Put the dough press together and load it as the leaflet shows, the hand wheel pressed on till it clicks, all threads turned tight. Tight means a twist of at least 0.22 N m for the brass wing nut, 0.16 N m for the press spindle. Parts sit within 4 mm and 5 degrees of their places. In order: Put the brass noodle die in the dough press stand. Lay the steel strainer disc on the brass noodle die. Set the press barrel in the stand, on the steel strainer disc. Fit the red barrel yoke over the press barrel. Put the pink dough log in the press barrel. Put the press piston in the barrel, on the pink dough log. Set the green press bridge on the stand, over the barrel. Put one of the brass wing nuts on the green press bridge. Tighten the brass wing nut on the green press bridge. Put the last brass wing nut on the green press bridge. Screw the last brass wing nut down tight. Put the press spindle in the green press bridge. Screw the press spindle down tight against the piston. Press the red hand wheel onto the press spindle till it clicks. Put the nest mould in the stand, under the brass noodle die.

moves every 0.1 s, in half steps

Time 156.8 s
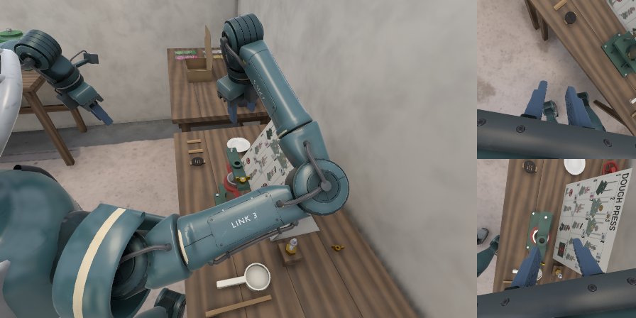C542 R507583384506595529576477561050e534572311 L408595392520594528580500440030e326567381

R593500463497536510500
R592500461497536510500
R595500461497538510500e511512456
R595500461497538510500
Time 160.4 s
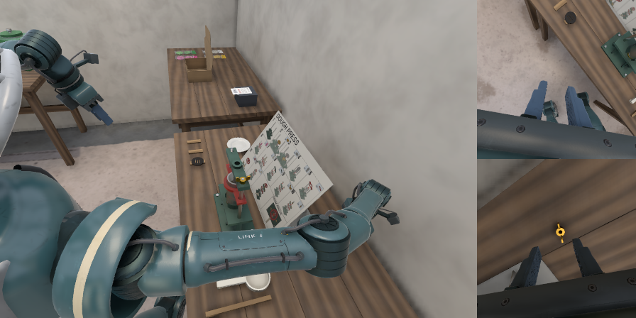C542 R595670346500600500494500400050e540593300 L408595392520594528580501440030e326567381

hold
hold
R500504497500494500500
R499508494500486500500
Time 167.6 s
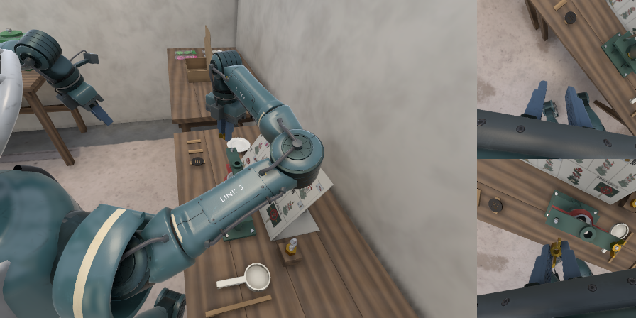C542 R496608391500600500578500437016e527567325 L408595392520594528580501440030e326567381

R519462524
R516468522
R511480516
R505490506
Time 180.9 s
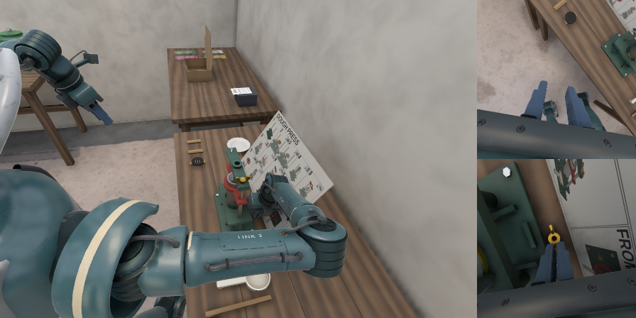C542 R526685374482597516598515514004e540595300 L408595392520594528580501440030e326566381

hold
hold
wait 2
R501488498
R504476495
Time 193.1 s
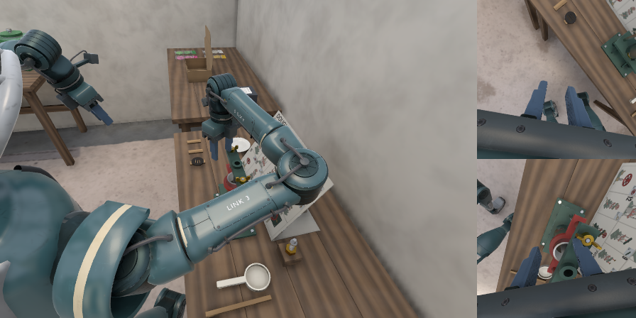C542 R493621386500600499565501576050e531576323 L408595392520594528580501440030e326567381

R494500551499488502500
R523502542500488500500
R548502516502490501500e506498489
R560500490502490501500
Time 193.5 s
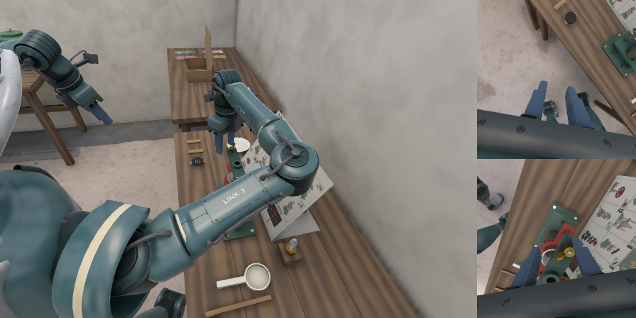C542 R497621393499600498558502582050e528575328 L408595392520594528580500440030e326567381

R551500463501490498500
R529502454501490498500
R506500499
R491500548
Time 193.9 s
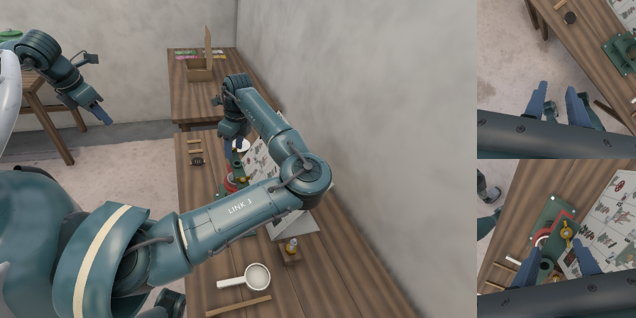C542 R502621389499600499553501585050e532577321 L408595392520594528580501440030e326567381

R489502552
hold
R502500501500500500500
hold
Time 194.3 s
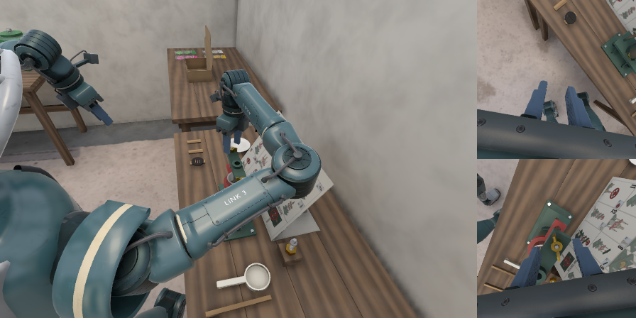C542 R501621395499600499553501585050e529576327 L408595392520594528580501440030e326567381

hold
R499506502500504500484
R500512500500506500500
R500516500500506500500
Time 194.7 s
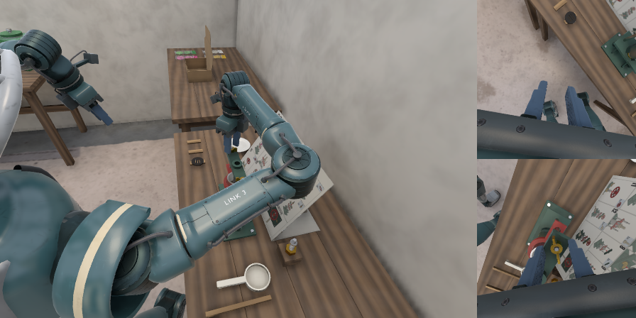C542 R501623395499600499556502583034e529576327 L408595392520594528580501440030e326567381

R500514500500506500500
hold
R500502500500502500500
hold
R500500500500500500466
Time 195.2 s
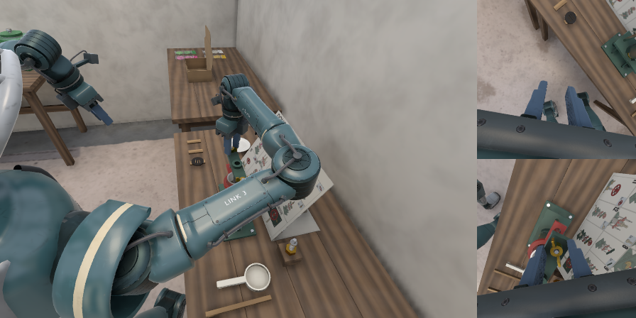C542 R501624395499600499558502582034e529577327 L408595392520594528580501440030e326567381

hold
hold
hold
hold
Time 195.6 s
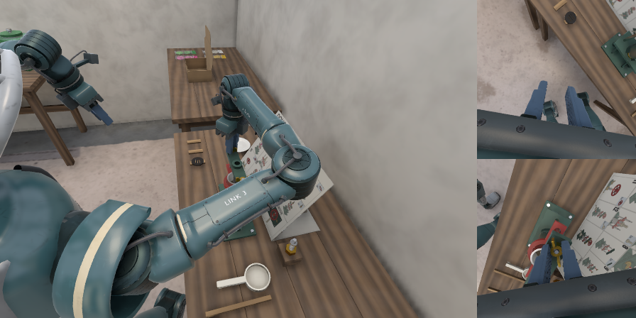C542 R501624395499600499558502582017e529577327 L408595392520594528580501440030e326567381

hold
R500500500500512500500
R500500500500532500500
R500500500500548500500
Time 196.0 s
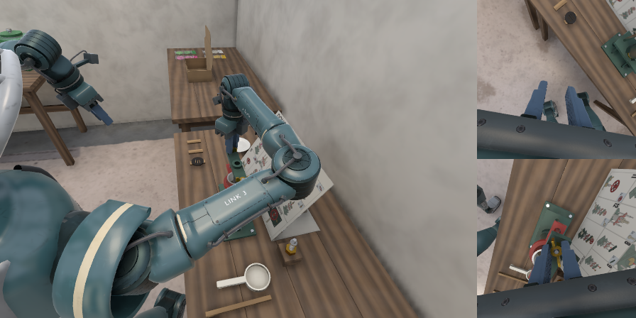C542 R501624395499600499562502578017e529577327 L408595392520594528580501440030e326567381

R500500500498552499500
R500500500498552499500
R500500500500552500500
R500500500500552500500e498490499
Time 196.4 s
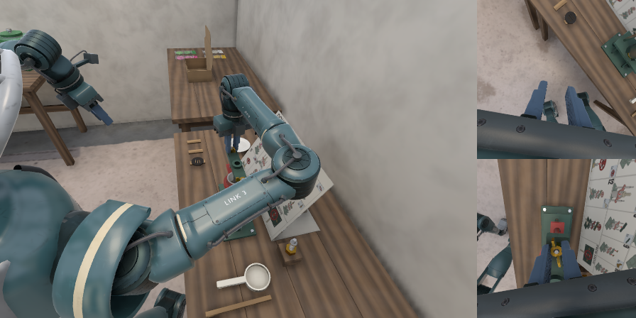C542 R501624395500600498587501550017e529577327 L408595392520594528580501440030e326567381

R500500500500552500500
R500500500500552500500
R500500500500552500500
R500500500500552500500
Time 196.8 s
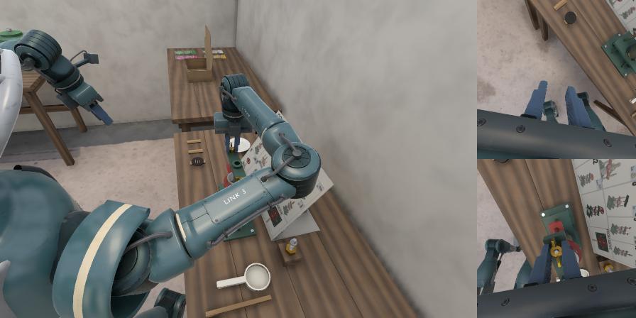C542 R501624395500600499600501510017e529576327 L408595392520594528580501440030e326567381

R500500500500554500500
R500500500500546500500
R500500500500532500500
R500500500500522500500
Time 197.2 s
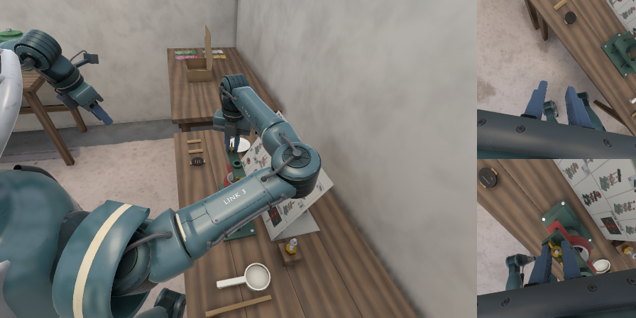C542 R501624395500600499598500478016e529575327 L408595392520594528580501440030e326567381

R500500500499518502500
R500500500499516502500
R500500500500518500500
R500500500500526500500
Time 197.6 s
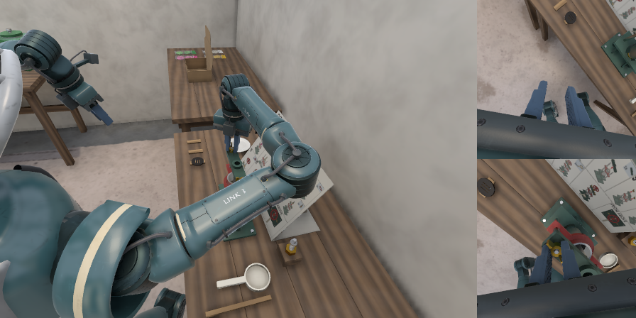C542 R501624395499600498595500468016e529575327 L408595392520594528580501440030e326567381

R500500500500540500500
R500500500500542500500e497490500
R500500500500492500500
hold
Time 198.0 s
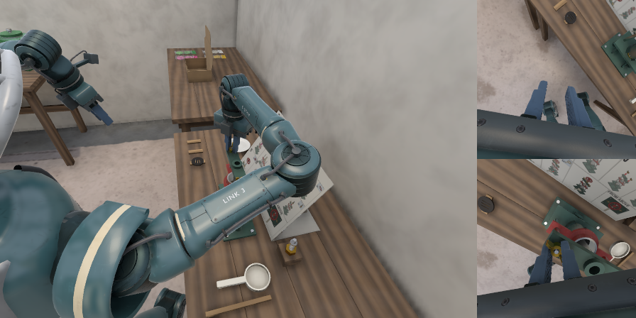C542 R501624395500600499588500452016e529574327 L408595392520594528580501440030e326567381

hold
hold
hold
R500500500500504500500
R500500500500510500500
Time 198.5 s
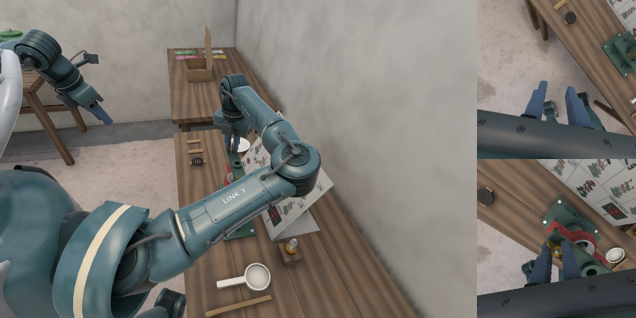C542 R501624395500600498590500456016e529574327 L408595392520594528580501440030e326567381

R500500500500512500500
hold
hold
R500500500500502500514
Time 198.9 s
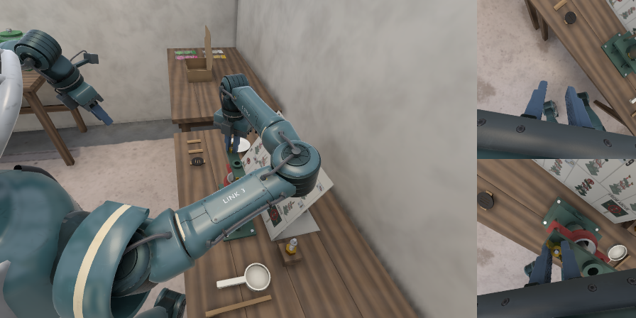C542 R501624395500600498588500452016e529574327 L408595392520594528580501440030e326567381

hold
hold
hold
R500498500
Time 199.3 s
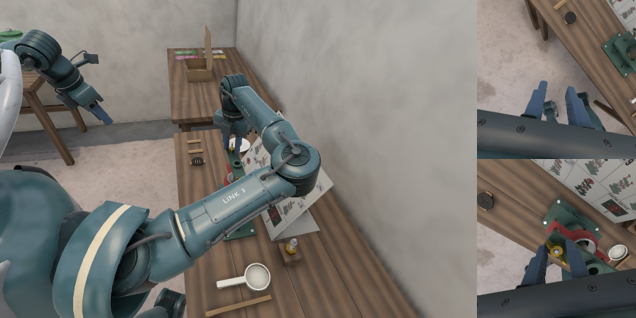C542 R501624395500600498588500452030e529574327 L408595392520594528580501440030e326567381

R500482500
R505466494500502500530
R527460468500510500500
R553464440500520500500
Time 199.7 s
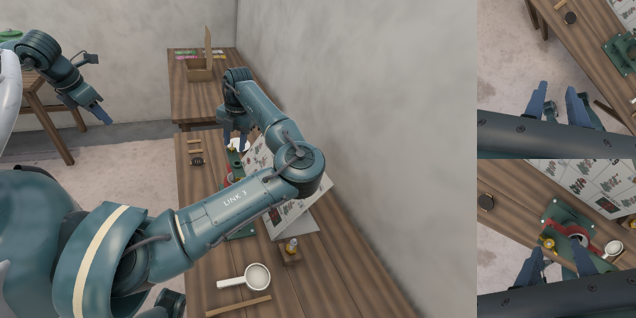C542 R503618393500600499586499449044e530573324 L408595393520594528580500440030e326567381

R569470422500526500500
R573478417500530500500
R574490415500530500500
R574502415500530500500
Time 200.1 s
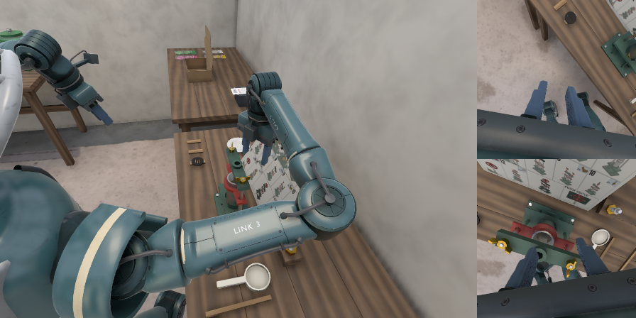C542 R519614374499600499572500431060e537577306 L408595392520594528580500440030e326567381

R573522417500532500500
R569540422500532500500
R564558428498532499500
R558570433498530499500
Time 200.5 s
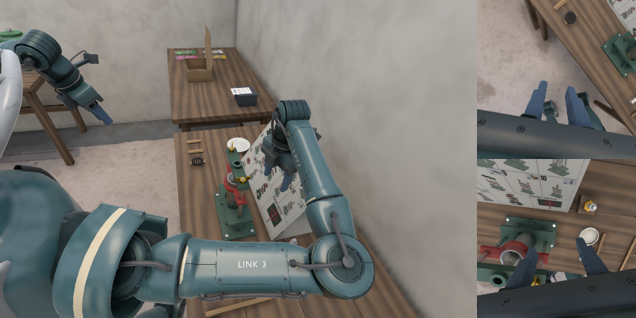C542 R533623357499600500554500416060e540587288 L408595392520594528580500440030e326567381

R554578438500530500500
R553580440501528498500
R552582441501528498500
R552582444500528500500
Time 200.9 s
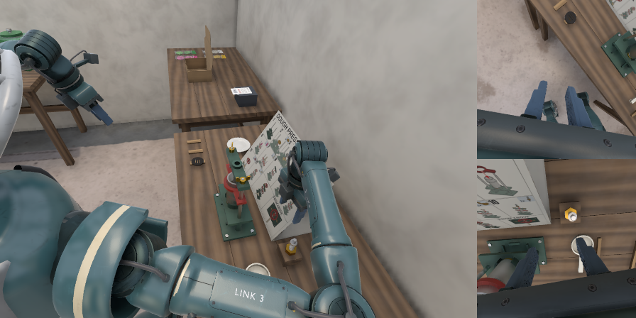C542 R544640345500600500536500407060e538595272 L408595392520594528580500440030e326567381

R547578451500526500500e483530450
R539572459500522500500
R521556476
R507540490
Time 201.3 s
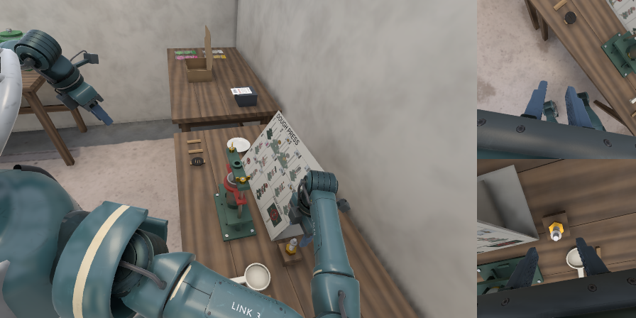C542 R550654337499600500524500403060e535600264 L408595392520594528580501440030e326566381

R500518500
hold
R500500500
hold
R500502500
R500514500500502500500
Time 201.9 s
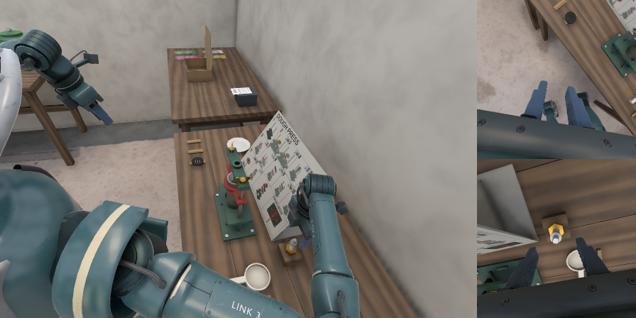C542 R550655337500600500524500403060e535600264 L408595392520594528580501440030e326566381

R499530502
R500550503
R500566503
R499568502
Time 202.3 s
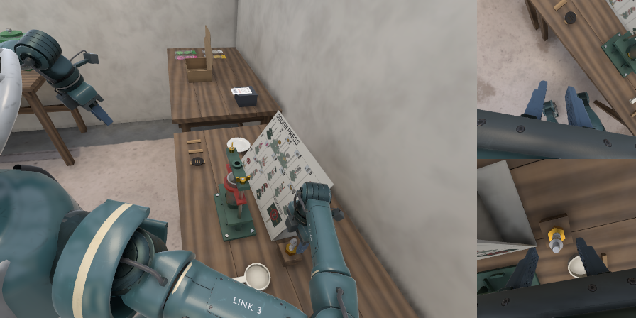C542 R550665337500600500523500403060e536599265 L408595392520594528580501440030e326566381

R499562502
R499548502
R500534500
R500524500
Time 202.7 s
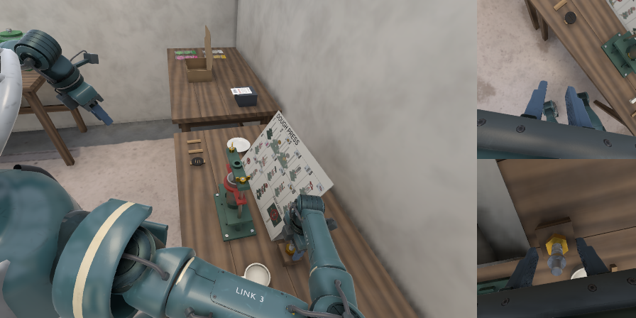C542 R550676337500600500524500403060e537597268 L408595392520594528580501440030e326566381

R500520500
R500512500
hold
hold
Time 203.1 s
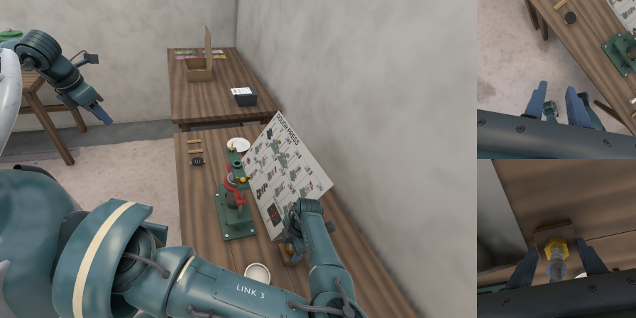C542 R550678337500600500523500403060e537597268 L408595392520594528580501440030e326566381

R500500500500500500460
R500500500500500500460
R500500500500500500460
R500500500500500500460
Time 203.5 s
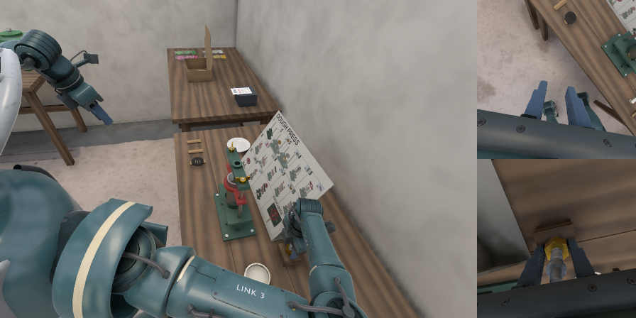C542 R550678337500600500523500403034e537597268 L408595392520594528580501440030e326566381

R500500500500500500462
hold
hold
hold
R500482500
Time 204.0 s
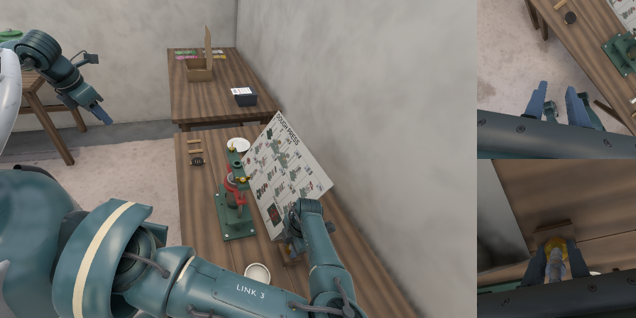C542 R550678337500600500523500403030e537597268 L408595392520594528580501440030e326566381

R499460502
R496430505501496498500
R488406509500492500500
R478396519498484499500e500504503
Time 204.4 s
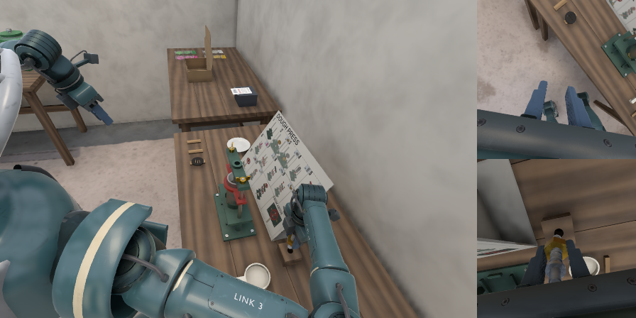C542 R549663339500600500527500404030e536597266 L408595392520594528580501440030e326566381

R467396528498476499500e505502516
R462402531500472500500
R462402534499472502500
R462402534499472502500
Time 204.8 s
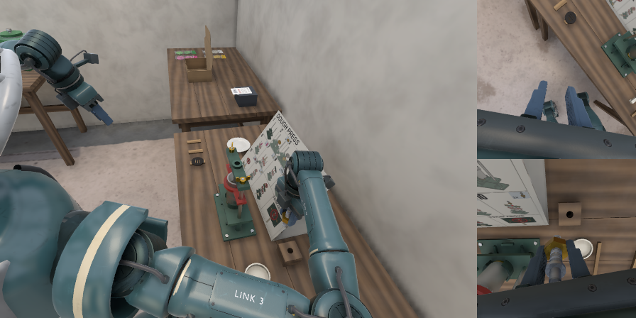C542 R541642346500600500546500411030e538596270 L408595392520594528580501440030e326566381

R462400534500470500500
R460400533500470500500
R460402533498472499500
R458406536497472500500
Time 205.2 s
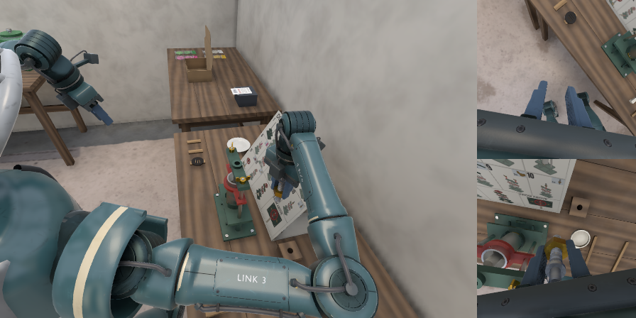C542 R534624352500600499562499421030e540590281 L408595392520594528580501440030e326566381

R453412539499470502500
R443426549500468500500
R433444559500468500500e491446576
R424466568500468500500
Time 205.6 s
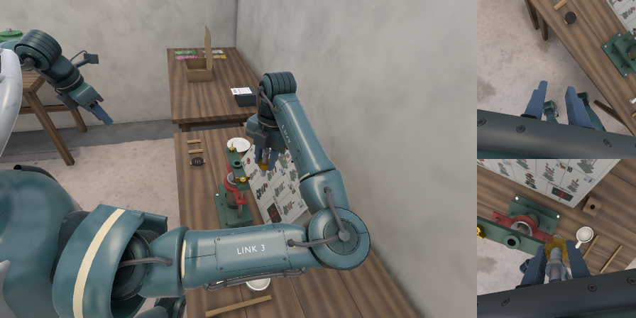C542 R521607364500600498579499439030e539581296 L408595392520594528580501440030e326566381

R420484573500470500500
R424498568499472502500
R434502561500478503500
R457510537502486501500
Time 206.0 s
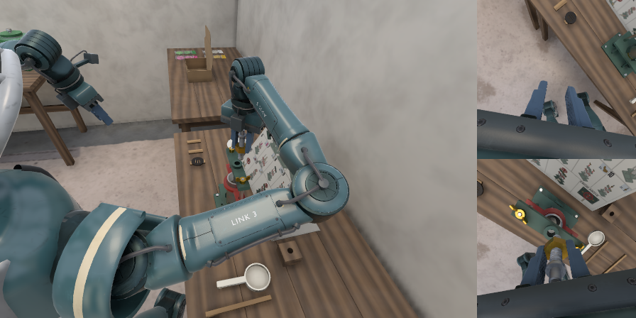C542 R506607378500600498589500455030e535574312 L408595392520594528580501440030e326566381

R481518516
R498516503
hold
hold
hold
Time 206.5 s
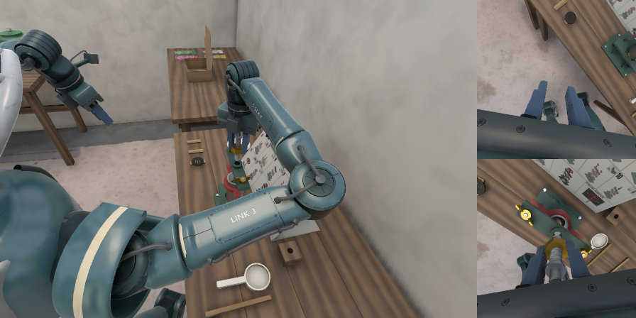C542 R505609379500600499590499456030e534574314 L408595392520594528580501440030e326566381

R501504498500500503500
R500512497502500504500
R500516497
R501514498
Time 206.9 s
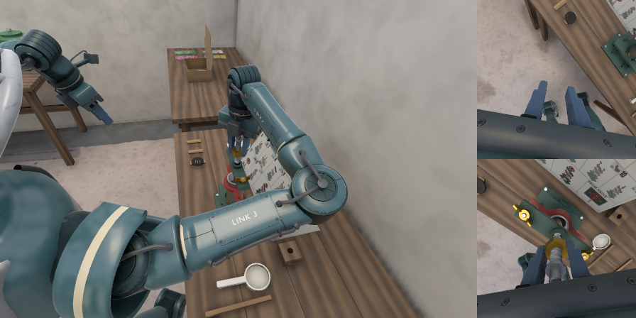C542 R505612378498600499590502456030e535575312 L408595392520594528580501440030e326567381

R500518500
R500522500
R500526500
R500526500499500502500
